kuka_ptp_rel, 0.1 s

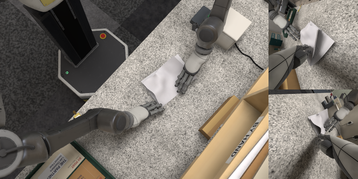R joints 72 54 -117 106 19 -18 28, 588 -166 14, 33 -19 -93, 11 98 -17, 40, tips 30 105 101, 29 155 105, 5 166 110, -19 156 105. L joints 86 45 -134 90 -19 0 65, 634 168 26, 43 22 -88, 10 95 29, 39, tips 30 -105 101, 29 -155 105, 4 -166 110, -19 -156 105. Torso joints 850. Camera 623 -233 953, -15 17 -97, 75 66 -1

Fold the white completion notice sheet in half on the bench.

R: GRIP(39.7)
L: PTP_REL {A1 -1.21, A2 0.88, A3 1.50, A4 -0.96, A5 -0.32, A6 1.64, A7 -1.18}
L: GRIP(39.6)
